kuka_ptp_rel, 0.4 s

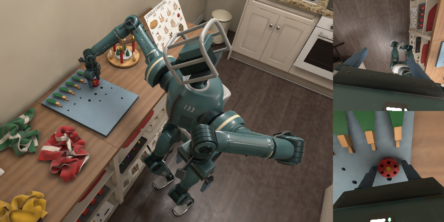R joints 37 108 -71 94 -76 57 43, 247 -616 40, -1 0 -100, -85 -52 0, 72. L joints -5 133 38 98 -41 106 -147, 333 303 449, 0 0 -100, 0 -100 0, 110. Torso joints 426. Base. Camera 674 512 1232, -43 -46 -78, -79 61 8

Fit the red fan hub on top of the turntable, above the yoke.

R: PTP_REL {A1 -0.04, A2 -0.16, A3 -0.04, A4 -0.20, A5 0.00, A6 -0.05, A7 -0.08}
R: GRIP(32.0)
